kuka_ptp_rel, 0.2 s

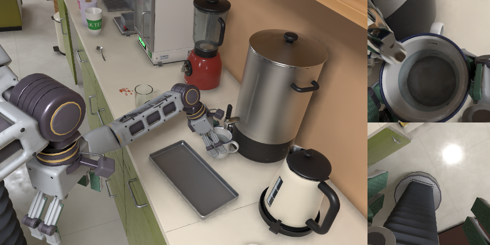R joints 103 23 -86 96 -78 98 -105, 508 12 343, 0 0 -100, 0 -100 0, 112. L joints 46 -9 66 84 -21 -72 -44, 633 625 43, 53 19 -82, 36 -93 1, 83. Torso joints 466. Camera 797 -277 873, -24 73 -64, 93 37 8

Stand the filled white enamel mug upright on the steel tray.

R: PTP_REL {A1 0.01, A2 0.04, A3 0.01, A4 0.07, A5 0.00, A6 0.00, A7 0.02}
L: PTP_REL {A1 0.27, A2 0.02, A3 -0.23, A4 0.33, A5 -0.19, A6 -0.52, A7 0.13}
L: GRIP(73.5)
